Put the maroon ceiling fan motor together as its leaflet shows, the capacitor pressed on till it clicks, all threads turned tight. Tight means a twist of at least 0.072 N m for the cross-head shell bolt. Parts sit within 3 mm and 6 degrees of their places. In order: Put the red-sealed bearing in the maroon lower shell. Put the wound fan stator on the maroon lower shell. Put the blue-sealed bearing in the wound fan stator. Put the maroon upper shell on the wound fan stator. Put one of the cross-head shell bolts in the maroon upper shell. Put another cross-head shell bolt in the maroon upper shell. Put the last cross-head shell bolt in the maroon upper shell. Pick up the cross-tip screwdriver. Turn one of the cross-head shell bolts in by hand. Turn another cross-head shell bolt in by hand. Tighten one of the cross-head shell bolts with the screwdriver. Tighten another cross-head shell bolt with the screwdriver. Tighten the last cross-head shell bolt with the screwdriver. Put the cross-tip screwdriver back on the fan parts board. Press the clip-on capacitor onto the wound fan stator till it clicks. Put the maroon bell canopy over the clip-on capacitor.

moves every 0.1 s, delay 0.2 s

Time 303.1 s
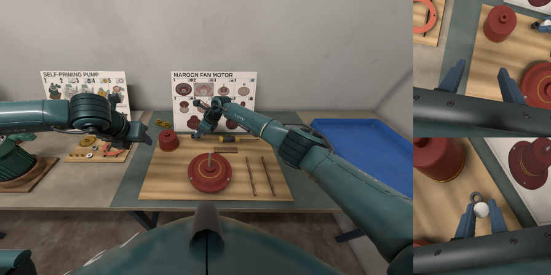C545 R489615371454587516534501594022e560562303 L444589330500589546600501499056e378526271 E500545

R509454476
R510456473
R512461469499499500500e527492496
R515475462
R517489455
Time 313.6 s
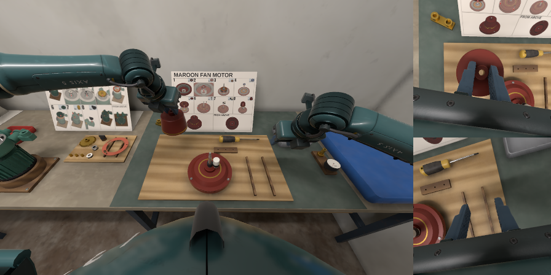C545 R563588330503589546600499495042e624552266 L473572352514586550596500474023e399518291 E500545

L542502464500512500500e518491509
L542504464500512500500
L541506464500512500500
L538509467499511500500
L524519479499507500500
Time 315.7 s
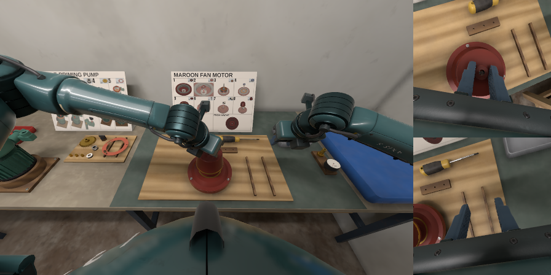C545 R563588330503589546600499495042e624552266 L504593324528586542584499446023e416525302 E500545

L500513500
L500508500
hold
hold
hold
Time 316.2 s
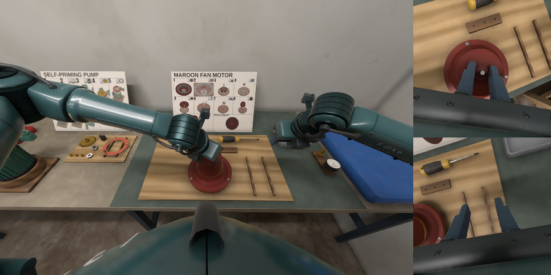C545 R563588330503589546600499495042e624552266 L504597324528586542584499446023e416528302 E500545

L500502500499500500523
hold
hold
hold
hold
hold
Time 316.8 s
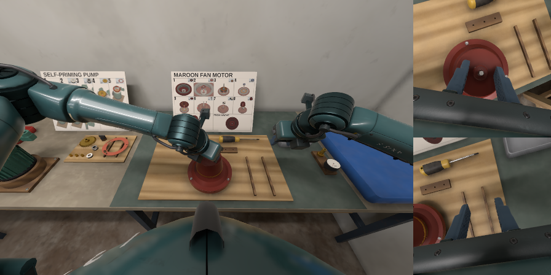C545 R563588330503589546600499495042e624552266 L504598324528586541584498446046e416529302 E500545

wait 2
L497484496e497486497
L491469493500499500500
L475470498500494501500
L458480504499489501524
L449487508499486500500e462493477
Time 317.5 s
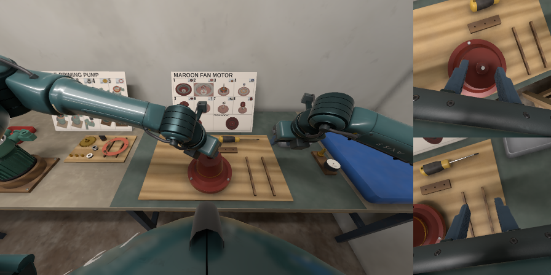C545 R563588330503589546600499495042e624552266 L499588323526587543586499449046e411522299 E500545

L446492508499485500500e462495474
L447496508499485501500e463498473
L446499508498485501500
L446503507498485501500
L447507507499485501500
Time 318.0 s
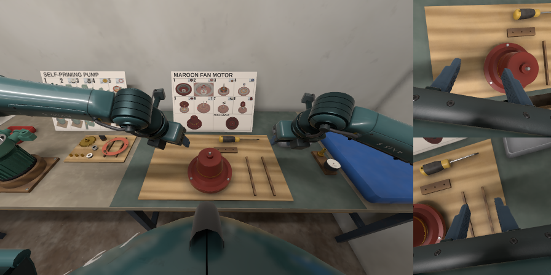C545 R563588330503589546600499495042e624552266 L470584327513588546597499474070e391521285 E500545

L447511508499485501500e476510473
L451511508499487501500e479507474
L470507504500492501500
L490503501500497501500
hold
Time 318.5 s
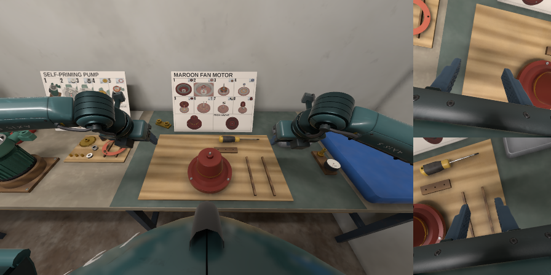C545 R563588330503589546600499495042e624552266 L445589331501589546600500498070e378525271 E500545

hold
hold
hold
hold
hold
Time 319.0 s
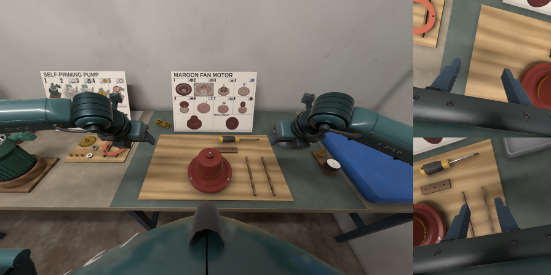C545 R563588330503589546600499495042e624552266 L445589331500589546600500498070e378525271 E500545

hold
hold
hold
hold
hold
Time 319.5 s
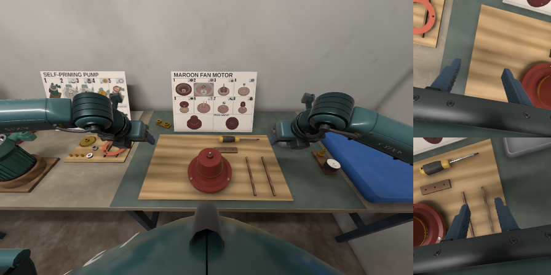C545 R563588330503589546600499495042e624552266 L445589331500589546600500498070e378525271 E500545

done
